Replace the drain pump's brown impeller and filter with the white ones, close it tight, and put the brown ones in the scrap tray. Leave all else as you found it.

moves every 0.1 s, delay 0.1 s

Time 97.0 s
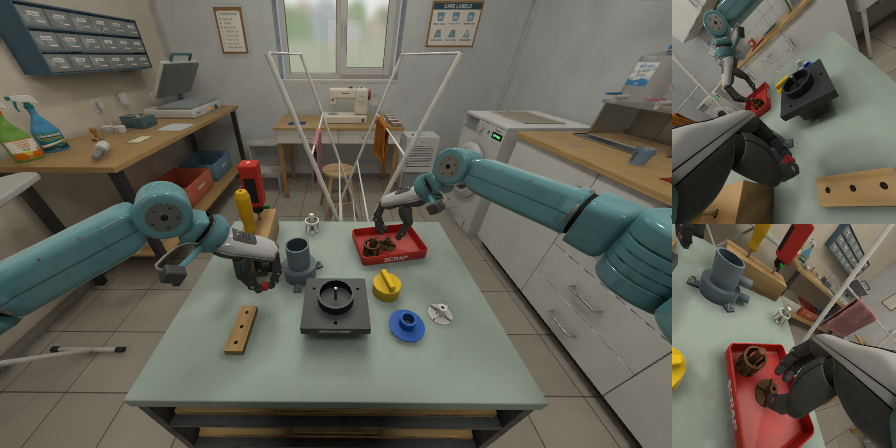C535 R535590369500600500422500563028t515526624i524569625m507568625e590543293 L464592329500600500409500459002t516465624i516442625m506455562e388561278 E500535

R519497446500492500500e546497469
R518499446499492500500e540497469
R518499446499492500500e536499467
R518499446499491500500e533500465
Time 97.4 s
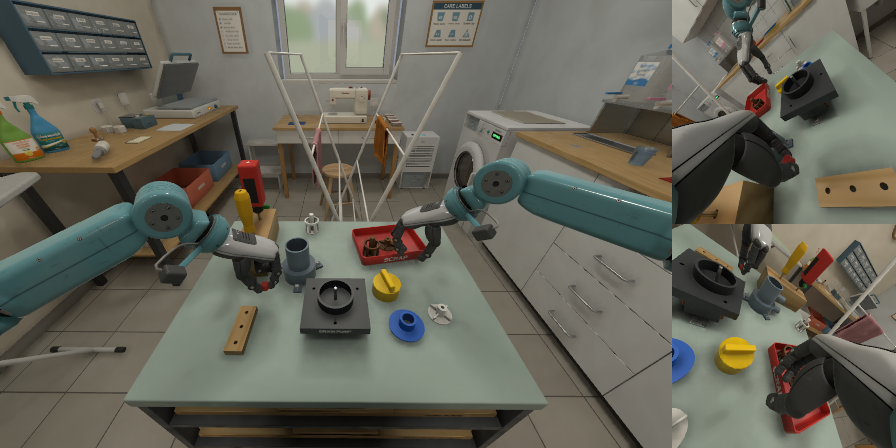C535 R543588346500600501416500554028t515526624i524569625m507568625e610542280 L464592329500600500409500459002t516465624i516442625m506455562e388561278 E500535

R518500447499492500500e530501463
R514511457499494500500e522504470
R510520471499495500500 Lt501486495i503515494
R505516485
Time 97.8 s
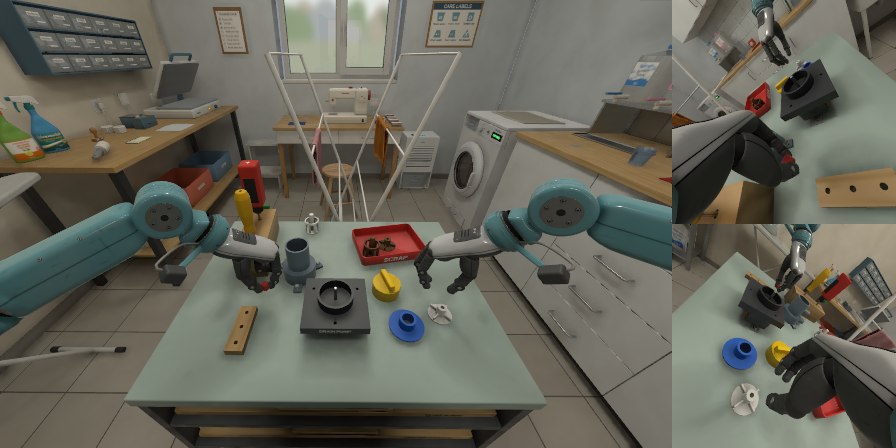C535 R550590325500600501411500545028t515526624i524569625m507568625e622543265 L464592330500600500409500459002t516465624i516442625m506455562e388561278 E500535

hold
hold
hold
hold
